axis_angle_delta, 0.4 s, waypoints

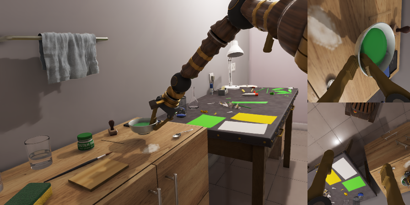R 430 33 330, 0 0 -100, 0 100 0, 100. L 600 445 65, 37 45 -82, 52 63 58, 4. Camera -241 549 340, 97 -12 -21, -14 -99 -7

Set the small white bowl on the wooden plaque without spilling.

right position: 0.0 0.0 0.0; rotation: 0.66 -0.75 0.02 0.1
left position: -12.6 8.3 0.7; rotation: 0.68 -0.62 -0.39 0.7; gripper: 0.0
